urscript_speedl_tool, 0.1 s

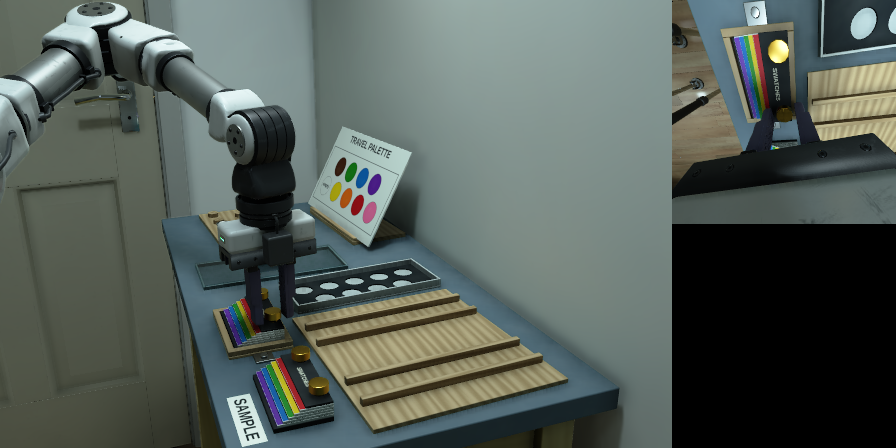R -90 363 753, 1 100 0, 89 -1 46, 30. Base. Camera 407, -1 31 95, 100 2 0

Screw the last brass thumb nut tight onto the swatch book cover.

speedl(in_tool([0.000, 0.000, 0.000, 0.00, 0.00, -0.03]), a=5)
rq_move(223)
set_base([0.000, 0.000, 0.00])
